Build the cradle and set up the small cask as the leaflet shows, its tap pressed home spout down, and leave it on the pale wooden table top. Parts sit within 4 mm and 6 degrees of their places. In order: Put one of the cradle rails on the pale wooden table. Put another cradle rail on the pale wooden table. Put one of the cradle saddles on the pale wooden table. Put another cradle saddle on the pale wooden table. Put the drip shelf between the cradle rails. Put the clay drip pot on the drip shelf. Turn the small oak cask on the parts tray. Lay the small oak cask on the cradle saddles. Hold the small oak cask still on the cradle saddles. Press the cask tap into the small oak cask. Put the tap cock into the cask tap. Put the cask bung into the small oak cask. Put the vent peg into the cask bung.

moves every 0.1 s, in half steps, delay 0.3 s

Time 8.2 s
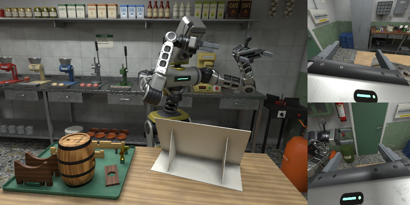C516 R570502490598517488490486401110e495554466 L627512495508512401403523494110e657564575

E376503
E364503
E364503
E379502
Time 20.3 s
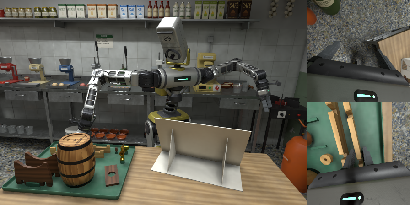C516 R391642494470595501503500600025e410548553 L676592538530593477439500421110e649533621

R500500500
hold
hold
hold
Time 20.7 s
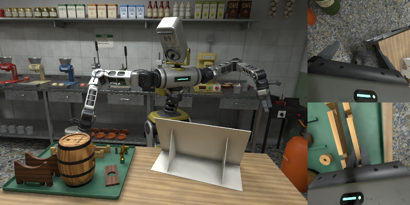C516 R391642494470595501503500600011e410548552 L676592538530593477439500421110e649533621

hold
R500480500
R501458497500498500500
R501438490500492500500e504486523
R502424476500482500500e505484520
R507420452500464500500e502482503 L500500500
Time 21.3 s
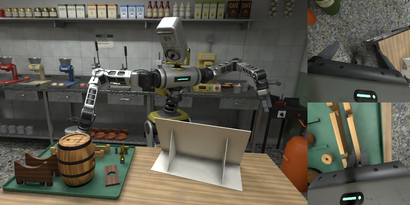C516 R391639494469595501503500600012e411548553 L676592538530593477439500421110e649533621

R509420432501448502500
R512420421500442500500
R514422420500442500500
R517422421500442500500
